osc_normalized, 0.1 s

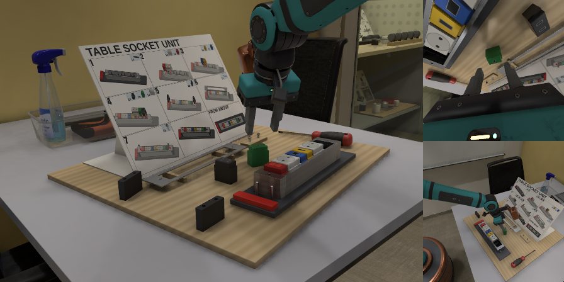R 793 36 103, 38 -6 -92, 7 100 -3, 46. Camera 61 414 335, 90 -32 -30, -35 -94 -3

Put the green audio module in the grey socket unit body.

[0.007, -0.002, -0.014, 0.008, -0.008, 0.025, 0.16]
